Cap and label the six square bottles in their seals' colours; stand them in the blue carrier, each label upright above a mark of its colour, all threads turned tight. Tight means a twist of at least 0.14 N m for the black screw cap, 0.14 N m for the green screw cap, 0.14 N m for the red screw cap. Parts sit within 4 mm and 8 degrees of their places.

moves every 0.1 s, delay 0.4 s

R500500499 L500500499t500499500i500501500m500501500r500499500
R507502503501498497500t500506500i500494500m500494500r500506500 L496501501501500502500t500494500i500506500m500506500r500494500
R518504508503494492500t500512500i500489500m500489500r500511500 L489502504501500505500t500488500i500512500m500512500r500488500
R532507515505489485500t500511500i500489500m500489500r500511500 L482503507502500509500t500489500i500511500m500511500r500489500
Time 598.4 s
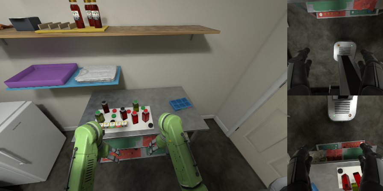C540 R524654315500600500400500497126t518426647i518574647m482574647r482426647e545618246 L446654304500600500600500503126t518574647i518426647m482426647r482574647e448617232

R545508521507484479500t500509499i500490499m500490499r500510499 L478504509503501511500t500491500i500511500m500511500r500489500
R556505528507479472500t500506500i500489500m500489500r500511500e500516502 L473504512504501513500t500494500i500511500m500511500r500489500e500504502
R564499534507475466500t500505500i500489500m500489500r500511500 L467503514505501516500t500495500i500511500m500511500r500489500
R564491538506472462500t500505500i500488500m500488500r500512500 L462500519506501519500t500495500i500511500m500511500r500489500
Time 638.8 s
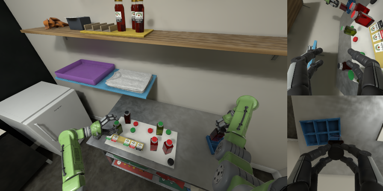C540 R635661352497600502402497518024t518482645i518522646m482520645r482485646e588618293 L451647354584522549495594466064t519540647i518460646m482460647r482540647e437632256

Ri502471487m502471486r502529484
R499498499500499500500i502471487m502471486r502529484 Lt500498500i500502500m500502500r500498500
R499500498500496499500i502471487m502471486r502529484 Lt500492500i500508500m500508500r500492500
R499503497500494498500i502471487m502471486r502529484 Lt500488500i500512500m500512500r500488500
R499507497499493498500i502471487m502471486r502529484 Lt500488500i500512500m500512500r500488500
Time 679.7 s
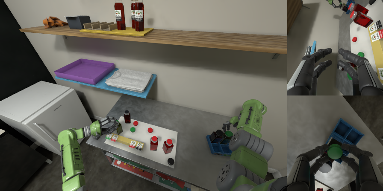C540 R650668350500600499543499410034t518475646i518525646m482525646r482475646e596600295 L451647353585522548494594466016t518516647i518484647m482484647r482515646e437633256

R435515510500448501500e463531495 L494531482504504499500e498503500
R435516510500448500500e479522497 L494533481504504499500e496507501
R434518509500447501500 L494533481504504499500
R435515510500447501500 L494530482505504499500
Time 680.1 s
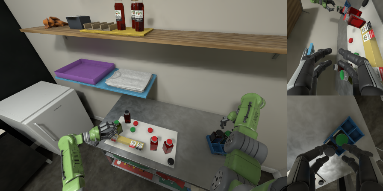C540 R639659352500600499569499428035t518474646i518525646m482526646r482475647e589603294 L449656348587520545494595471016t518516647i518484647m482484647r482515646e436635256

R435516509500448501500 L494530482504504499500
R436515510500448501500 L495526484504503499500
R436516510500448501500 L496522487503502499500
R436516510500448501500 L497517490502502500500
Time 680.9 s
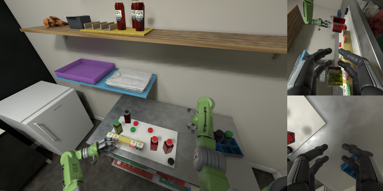C540 R586672361501600500577499564036t518474646i518525646m482526646r482474647e562620289 L445680334592510538496599483016t518516647i518484647m482484647r482515646e432639258

R438515509500449501500 L500499499
R438515509501449501500
R438515510501449501500
R440514510500450501500
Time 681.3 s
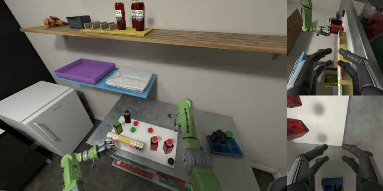C540 R557679366501600499503501600036t518474646i518525646m482526646r482474647e549625290 L445684332593510536496599485016t518516647i518484647m482484647r482515646e431640259

R442513509500452501500
R453511507501461501500
R467508505501472501500
R482503502501484501500
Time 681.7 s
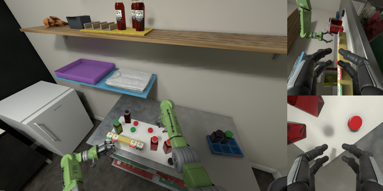C540 R534685370501600499442501581036t518474646i518525646m482526646r482474647e541626293 L445684332593510536495599485016t518516647i518484647m482484647r482515646e431640259

R493500500501493501500
hold
hold
hold
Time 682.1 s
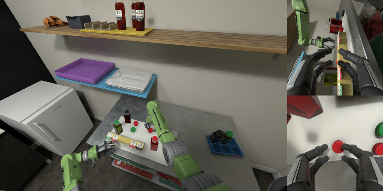C540 R514690373501600499407501537036t518474646i518525646m482526646r482474647e532623299 L445684332593510536495599485016t518516647i518484647m482484647r482515646e431640258

hold
R502500499
R503500499 L502499499
hold
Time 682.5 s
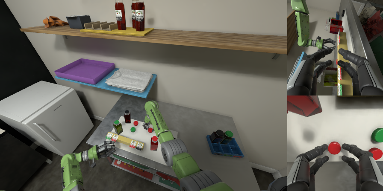C540 R511691374500600500405500531036t518474646i518525646m482526646r482474647e531623299 L445684332593510536495599485016t518516647i518484647m482484647r482515646e431640259

R502499499 L502499499
hold
hold
R501507499t500497500i500503500m500503500r500498500 L495506505
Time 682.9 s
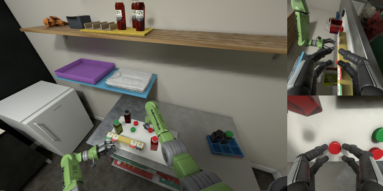C540 R512691374500600500405500531036t518474646i518525646m482526646r482474647e532623299 L445684332593510536495599485016t518516647i518484647m482484647r482515646e431640258

R501515500t500495500i500505500m500505500r500495500 L490514511
R501519500i500505500m500505500 L489516517
R501517500r500497500 L493514519500501501500
R501510499 L498508518
L503502514
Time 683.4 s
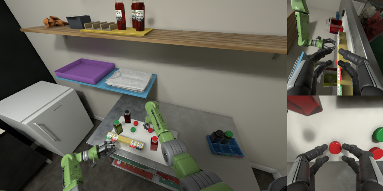C540 R512692374500600500405500531037t518474646i518526646m482526646r482473647e532623299 L444685333593510536495599485016t518516647i518484647m482484647r482515646e430640260

R501499498 L505499508
hold
hold
hold
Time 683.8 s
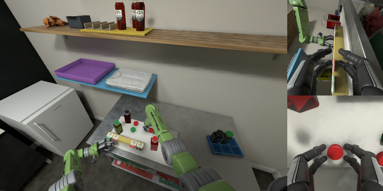C540 R513699374500600500405500531046t518469646i518531646m482531646r482469647e532623300 L441691340593509535496599485016t518516647i518484647m482484647r482515646e422637271

Rt500502500i500498500m500498500r500503500 L500499499t500497500i500504500m500504500r500498500
Rt500504500i500495500m500496500r500505500 Lt500495500i500506500m500506500r500496500
Rm500496500r500505500 Lt500495500i500506500m500506500r500495500
Rt500504500i500496500m500496500r500505500 Lt500495500i500506499m500506499r500495500
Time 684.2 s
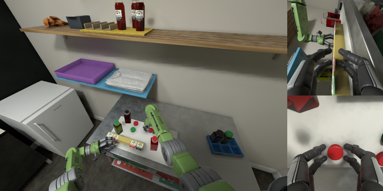C540 R512699374500600500405500531046t518469646i518531646m482531646r482469647e531624300 L442691343593510535495599485016t518516647i518484647m482484647r482515646e422637273

Rt500504500i500496500m500496500r500505500 Lt500495500i500506499m500506499r500495500
Rt500504500i500496500m500496500r500505500 Lt500495500i500506500m500505500r500495500
Rt500504500i500496500m500496500r500505500 Lt500496500i500504500r500495500
Rt500504500i500496500m500496500r500505500 Lt500498498i500503498m500503498r500497498
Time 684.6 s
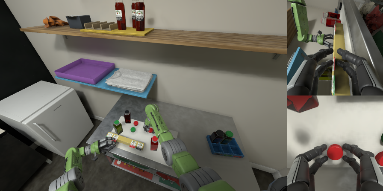C540 R512699374500600500405500531038t518473646i518527646m482527646r482473647e532623300 L442691342593510535495599485005t518511647i518489647m482490647r482511646e422637272

Rt500504500i500496500m500496500r500505500 Lt500497498i500504497m500505497r500496497
Rt500502499i500497499m500497499r500504498
Rt500508497i500487496m500487496r500514495 Li500504498
Rt500514494i500478491m500478491r500522490 Lm500504498
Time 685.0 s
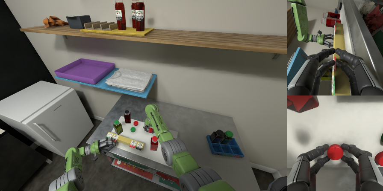C540 R512699374500600500405500531030t518477646i518523646m482523646r482478647e532623300 L442691342593510535495599485000t518507647i518493647m482493647r482508647e422637272

R501498499t500515494i500476490m500477490r500524490 L500498499
R501493499m500479492 L500492498
R501487499m500481492 L501485497501500500500
R501480499 L504476498505503503500
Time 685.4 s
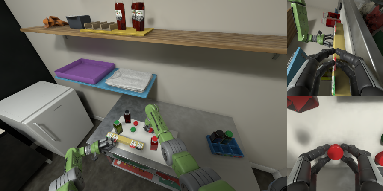C540 R512699374500600500405500531024t519481645i518521646m482520646r482481646e531623300 L442691342593510535495599485000t518507646i518494646m482494646r482507646e422637272

R501474498t499512496 L509468502509506505500
R501469499 L515461507514510508500
R501466499 L519456510517512509500
R501461500 L520453511519513510500
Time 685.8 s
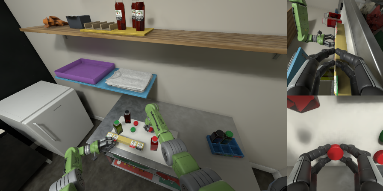C540 R513696374500600500405500531021t519483645i518520646m482518645r482482646e532623299 L442688342593510535495599485000t518507646i518494646m482494646r482507646e423637270

R501460499 L520452510519514511500
R501460499 L520451510519514511500
R501463499 L520452510519513511500
R501467499 L518456509517511511500
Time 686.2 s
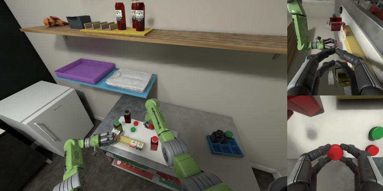C540 R512684374500600501405500531021t519483645i518520646m482518645r482482646e532621299 L447673345595515526483598504000t518507646i518494646m482494646r482507646e428636269

R501471499 L516460508515510510500
R501477499 L513469506512508507500t500498499r500496499
R501483499 L509479504509505504500
R501490499 L505490501504503502500
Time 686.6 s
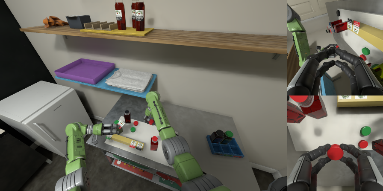C540 R513667374500600501405500531022t519482646i518520646m482519645r482482646e532615300 L456652349595527512470587538000t518507646i518494646m482494646r482507646e431630273

hold
L501499499500500500500i500503499
L500499499
hold
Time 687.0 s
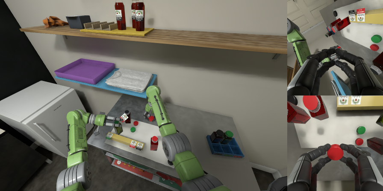C540 R513658374500600501405500531022t519482646i518520646m482519645r482482646e531611300 L460641352593535508467577554000t518507646i518494646m482494646r482507646e432626276

hold
B492496500
B478489500
B464482500
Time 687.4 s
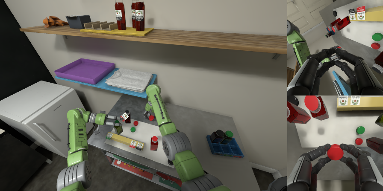C540 R513658374500600500405500531022t519482646i518520646m482519645r482482646e531611300 L461640352593535507467577554000t518507646i518494646m482494646r482507646e432626276

R504495492 Lt500497499i500504499 B455478500
B453478500
Li500504498 B459480500
B471486500
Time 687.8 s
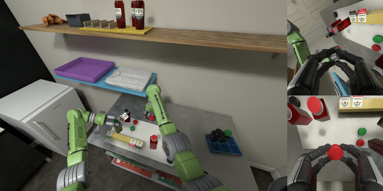C541 R514659372501600499405501531022t519482646i518520646m482519645r482482646e532610298 L461641350593535507467578554000t518507646i518494646m482494646r482507646e433626274

B486493500
hold
Lt500498499
hold
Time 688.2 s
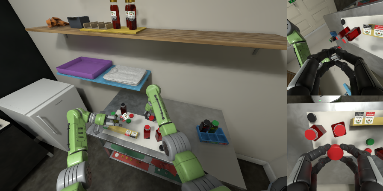C539 R512657376500600501405499531022t519482646i518520646m482519645r482482646e529611306 L460639353593535508466576555000t518507646i518494646m482494646r482507646e430627281

Rt499513494i501478491m501480492r501522491
Ri501477491m501480492r501522491
Ri501478491m501480492r501522491
Ri501478491m501480492r501522491
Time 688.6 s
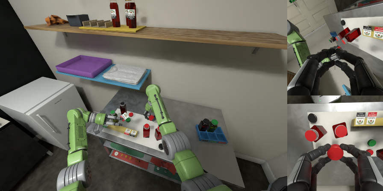C540 R513658374500600500405500531022t519482646i518520646m482519645r482482646e532610299 L461641352593535507467577554000t518507646i518494646m482494646r482507646e433626275

Ri501478491m501480492r501522491
Ri501478491m501480492r501522491
Ri501478491m501480492r501522491
Ri502478491m502480492r502522491
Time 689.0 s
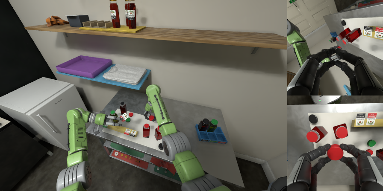C540 R512657375500600501405500531022t519482645i518520646m482519645r482482646e531611301 L460640352593535508467577555000t518507646i518494646m482494646r482507646e432626277

Ri502478491m502480492r502522491
R502498496500494500500i502478491m502480492r502522491 Li500503499
R503499494500482500500i502478491m502480492r502522491
R505500492500470500500i502478491m502480492r502522491
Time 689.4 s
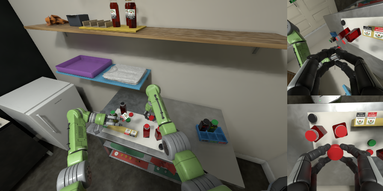C540 R513658374500600500405500531022t519482645i518520646m482519645r482482646e532611300 L461641352593535507467577554000t518507646i518494646m482494646r482507646e432626276

R507501489500459500500i502478491m502480492r502522491
R508501487500452500500i502478491m502480492r502522491
R508500486500450500500i502478491m502480492r502522491
R508500486500450500500i502478491m502480492r502522491
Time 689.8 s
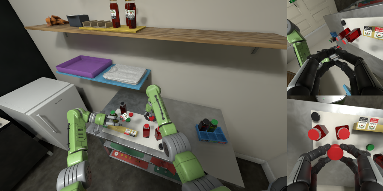C540 R513658373500600500401500515022t519482645i518520646m482519645r482482646e532611300 L460640352593535507467577554000t518507646i518494646m482494646r482507646e432626276

R508501486499450500500i502478491m502480492r502522491e504507492
R508501486499449500500i502478491m502480492r502522491
R509501486500450500500i502478491m502480492r502522491
R509501486500450500500i502478491m502480492r502522491
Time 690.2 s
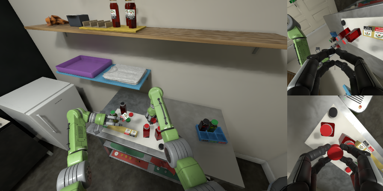C540 R516658368500600501414500450022t519482645i518520646m482519645r482482646e533616296 L461640352593535507467577554000t518507646i518494646m482494646r482507646e432626276

R508500486500450500500i502478491m502480492r502522491
R507500487500453500500i502478491m502480492r502522491 Lt500497499i500504499
R506501489500461500500i502478491m502480492r502522491 Li500504499
R505500492499472499500i502478491m502480492r502522491 Li500504498
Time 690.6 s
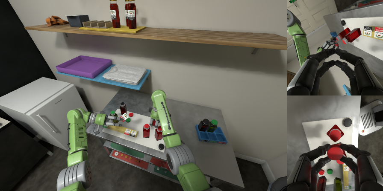C540 R519659363500600501469500405022t519482645i518520646m482519645r482482646e535621291 L461641352593535507467577554000t518507646i518494646m482494646r482507646e432626276

R503500496499486499500i502478491m502480492r502522491
Ri502478491m502480492r502522491e501482494
R500499499i502478491m502480492r502522491
Ri502477491m502480492r502522491 Lt500498499
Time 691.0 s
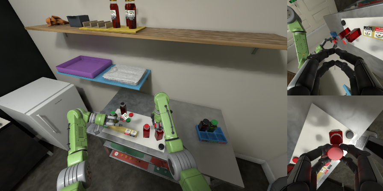C540 R522660358500600500534500406022t519482645i518520646m482519645r482482646e537625287 L461641352593535507467577554000t518506646i518494646m482494646r482507646e432626276

Ri502477491m502480492r502522491
Rt498514494i502478490m502480492r502522491
Ri502478490m502480492r502522491
Ri502478490m503480492r503522491e501482493
R500499498i503478491m503480492r503522491
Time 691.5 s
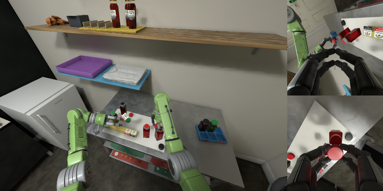C540 R522660358500600500537500407022t519482645i518519646m482519645r482482646e537625287 L461641352593535507467577554000t518507646i518494646m482494646r482507646e432626276

Ri503478491m503480492r503522491e502483493
Ri503478491m503480492r503522491e502482493
R501499499i503478491m503480492r503522491
R502500499i503478491m503480492r503522491
R507504501501500501500i503478491m503480492r503522491
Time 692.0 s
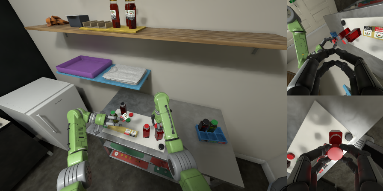C540 R522660357500600500537500407022t519482645i518519645m482519645r482482646e537625287 L461641352593535507467577554000t518507646i518494646m482494646r482507646e432626276

R512510503i503478491m503480492r503522491e506506501
R514514503i503478491m503480492r503522491e506505500
R512515502i503478491m503480492r503522491e505504499
R507514501i503478491m503480492r503522491
R503512500501501500500i503478491m503480492r503522491
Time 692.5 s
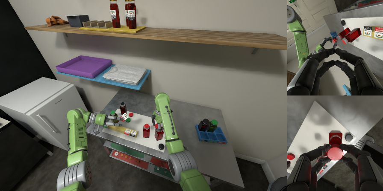C540 R524662358499600500537501407022t519482645i518519645m482519645r482482646e538626287 L461641352593535507467577554000t518507646i518494646m482494646r482507646e432626276

R500508499501507500500i503478491m503480492r503522491
R500505498500516500500i503478491m503480492r503522491
R500501499500531500500i503478491m503480492r503522491 Li500503499
R501501499500543500500i503478491m503480492r503522491
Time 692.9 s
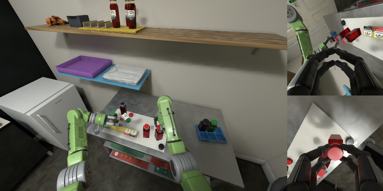C540 R527668359499600500537501407022t519482645i518519645m482519645r482482646e539628286 L460641352593535507467577554000t518507646i518494646m482494646r482507646e432626276

R501501499500550500500i503478491m503480492r503522491
R501501499500552500500i503478491m503480492r503522491 Li500503498
R501501499500552500500i503478491m503480492r503522491
R501501499500552500500i503478491m503480492r503522491
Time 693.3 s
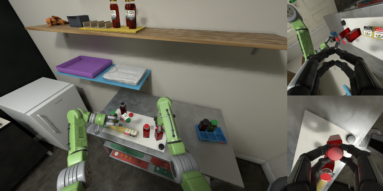C540 R527669360499600501506501400022t519482645i518519645m482519645r482482646e539628286 L461641352593535507467577554000t518507646i518494646m482494646r482507646e432626277

R501501499500553500500i503478491m503480492r503522491
R501501499500552501500i503478491m503480492r503522491
R502501499500552501500i503478491m503480492r503522491
R502501499499552500500i503478491m503480492r503522491e500495500 Lt500498499i500504499
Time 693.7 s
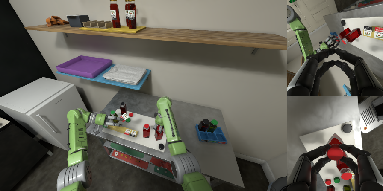C540 R527669360499600501438500422022t519482645i518519645m482519645r482482646e540625285 L461641352593535507467577554000t518506646i518493646m482494646r482507646e432626277

R501501498499552500500i503478491m503480492r503522491
R501501498499552500500i503478491m503480492r503522491
R501501498500552500500i503478491m503480492r503522491
R501501498500552500500i503478491m503480492r503522491
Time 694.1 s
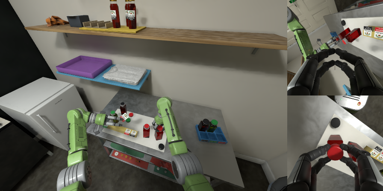C540 R528669360499600501401500485022t519482645i518519645m482519645r482482646e540622284 L461641352593535507467577554000t518506646i518493646m482494646r482507646e432626277

R501501497500552501500i503478491m503480492r503522491
R501501498499552501500i503478491m503480492r503522491
R501501498499552501500i503478491m503480492r503522491e500494501
R501501498499551500500i503478491m503480492r503522491
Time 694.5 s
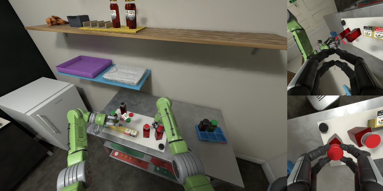C540 R528669360500600501418499557022t519482645i518519645m482519645r482482646e540619284 L461641352593535507467577554000t518507646i518494646m482494646r482507646e432626276

R501501498500545500500i503478491m503480492r503522491
R500500498500537500500i503478491m503480492r503522491
R501493498500522501500i503478491m503480492r503522491 Lt500497499
R501482498500509501500i503478491m503480492r503522491
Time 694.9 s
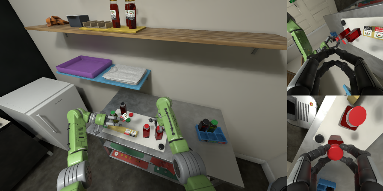C540 R528669359500600501478499598022t519481645i518519645m482519645r482482646e540616283 L461641352593535507467577554000t518507646i518494646m482494646r482507646e432626276

R501465499i503478491m503480492r503522491
R500453499i503478491m503480492r503522491 Lt500498499
R500445499500499500500i503478491m503480492r503522491e499475509
R500443499500497501500i503478491m503480492r503522491
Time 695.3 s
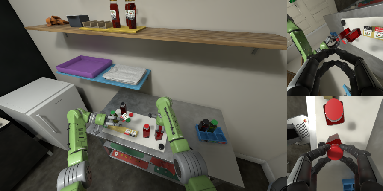C540 R528668359500600500522500597022t519481645i518519645m482519645r482482646e540613283 L461641352593535507467577554000t518506646i518494646m482494646r482507646e432626276

R498445502500489503500i503478491m503480492r503522491
R496450505500478506500i503478491m503480492r503522491
R493461508502465510500i503478491m503480492r503522491
R491474511504455513500i503478491m503480492r503522491
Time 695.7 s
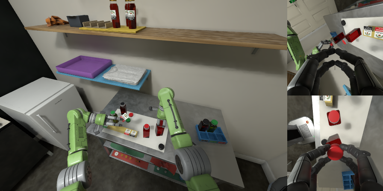C540 R528649359499600501523499597022t519481645i518519645m482519645r482482646e540605283 L461641352593535507467577554000t518507646i518493646m482494646r482507646e432627276

R490487512507451515500i503478491m503480492r503522491
R489495512510451516500i503478491m503480492r503522491
R489500511513452515500i503478491m503480492r503522491e507508512
R489502511516453515500i503478491m503480492r503522491e508507511 L501499498
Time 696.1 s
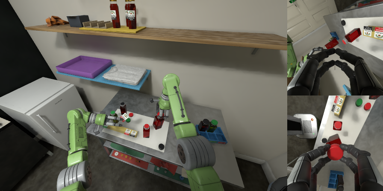C540 R525631362489599501485498599022t519481645i518519645m482519645r482482646e541594287 L461641352593535507467577554000t518507646i518494646m482494646r482507646e432626276

R489502511518454516500i503478491m503480492r503522491 L508499499t500497499
R489503511521454516500i503478491m503480492r503522491 L517499501
R489503511524456516500i503478491m503480492r503522491 L527500502
R490504511526457516500i503478491m503480492r503522491 L535500503t500498499
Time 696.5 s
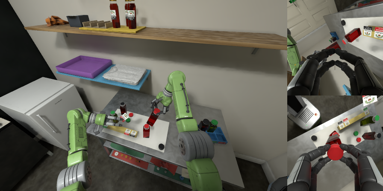C540 R519630367468595500428475564022t519481645i518519645m482519645r482482646e543595293 L460641352593535507467577554000t518507646i518494646m482494646r482507646e432626276

R490503511528459516500i503478491m503480492r503522491 L539499504
R489503511530461515500i503478491m503480492r503522491 L539499504
R490503509528467514500i503478491m503480492r503522491 L533499503
R492502507524474512500i503478491m503480492r503522491 L524499501
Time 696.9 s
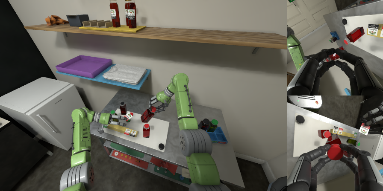C540 R514631372448585499415448498022t519482645i518519646m482519645r482482646e546600298 L469640353593535507467577554000t518506646i518493646m482494646r482507646e435627276

R495501503515485507500i503478490m503480491r503522491 L513499500
R498499500507494503500i503478490m503480491r503522491
Ri503478490m503480491r503522491
Ri503478490m503480491r503522491
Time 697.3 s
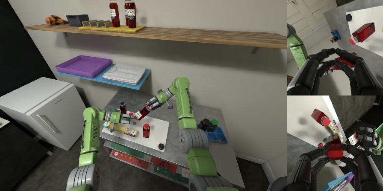C540 R509632377432573498444446437022t519482645i518520646m482519646r482482646e548606303 L483640355593535507467577554000t518507646i518493646m482494646r482507646e440629275

Ri503478491m503480492r503522491
Ri503478491m503480492r503522491 L500500499500501500500
R500499499i503478491m503480492r503522491 L502501500501500500500
Ri503478490m503480491r503522491 L504503503502498499500
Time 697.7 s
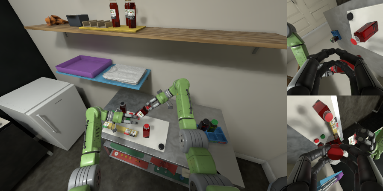C540 R508632378429570499452451427022t519482645i518519645m482519646r482482646e549608304 L485640355593535507467577554000t518507646i518493646m482494646r482507646e441630275

Ri503478490m503480491r503522491 L507505505503497498500
Ri503478490m503480491r503522491 L509506506504496498500
Ri503478491m503480492r503522491 L509507506504496499500t500497499
Ri503478491m503480492r503522491 L507506505501495500500
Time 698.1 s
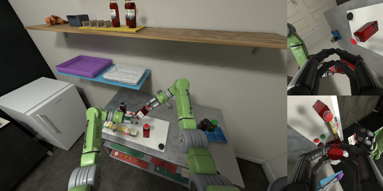C540 R508632378429570499452451427022t519482645i518519645m482519646r482482646e549608304 L486641355593535508467577555000t518507646i518493646m482494646r482507646e441630275

Ri503478491m503480492r503522491 L504504505497493502500
Ri503478490m503480491r503522491 L502502505491490505500t500498499
Ri503478490m503480491r503522491 L502500504487487508500
Ri503478491m503480491r503522491 L503499502486486509500
